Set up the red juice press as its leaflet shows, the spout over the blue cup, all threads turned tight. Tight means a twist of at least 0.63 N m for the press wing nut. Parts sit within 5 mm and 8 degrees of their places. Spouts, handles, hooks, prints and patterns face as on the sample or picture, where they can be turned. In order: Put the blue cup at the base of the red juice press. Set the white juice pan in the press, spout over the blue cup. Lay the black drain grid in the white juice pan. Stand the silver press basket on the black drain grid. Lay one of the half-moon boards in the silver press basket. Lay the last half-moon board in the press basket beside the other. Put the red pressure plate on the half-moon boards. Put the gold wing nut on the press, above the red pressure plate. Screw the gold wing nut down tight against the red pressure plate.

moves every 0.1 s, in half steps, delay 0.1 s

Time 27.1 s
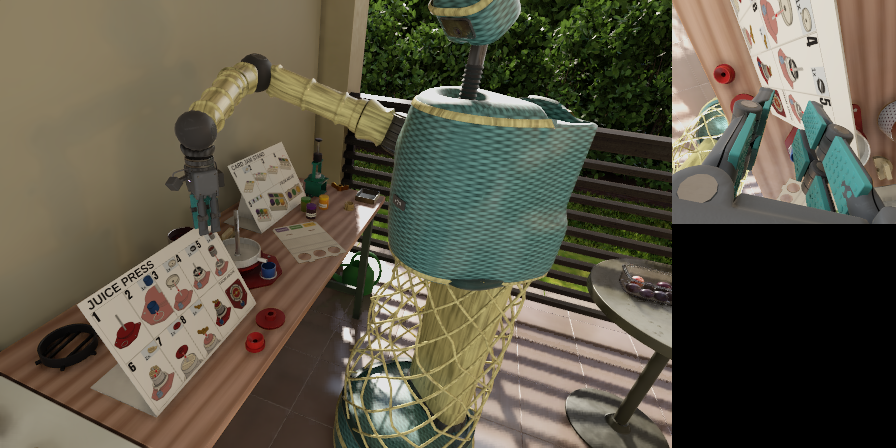C528 R428620455502600499440502580030e438545574

R500500504
R500498504500502500500
R501498503
hold
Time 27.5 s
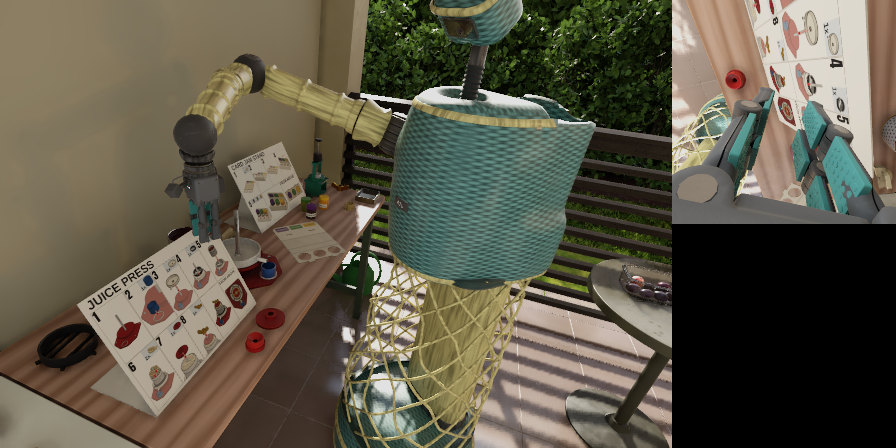C528 R430619449501600499438502578030e435545568

hold
R491494513500504500500
R478490531500512500500
R457490553500522500500
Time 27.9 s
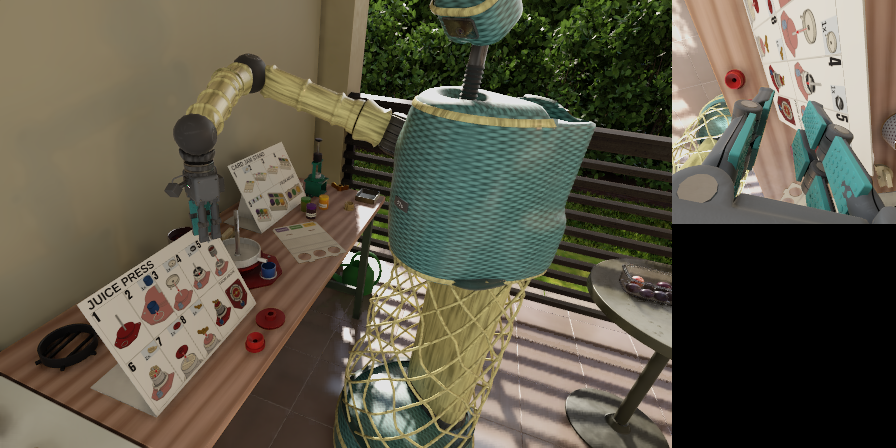C528 R429619450501600499439502579030e435545570

R437492572500530500500
R423496583500540500500
R414502585502546501500
R406510580502552501500
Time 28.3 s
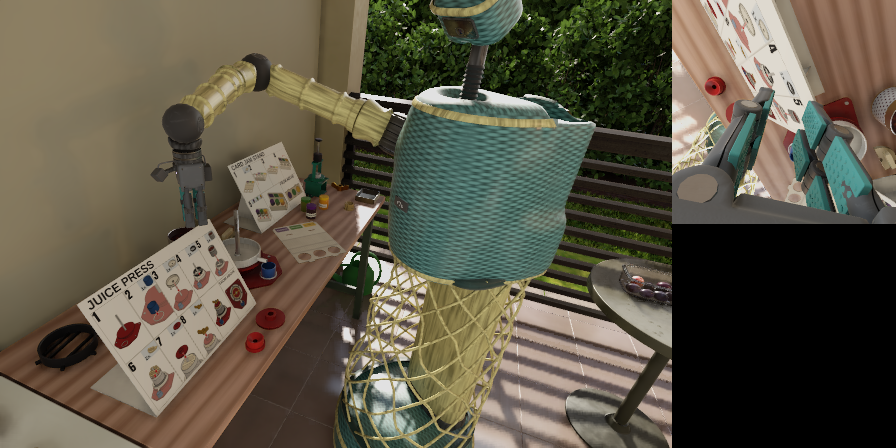C528 R417618465501600498458502591030e439545583

R400518571502556501500e508520539
R394530553502558501500
R391542537502560501500
R394554506502562501500
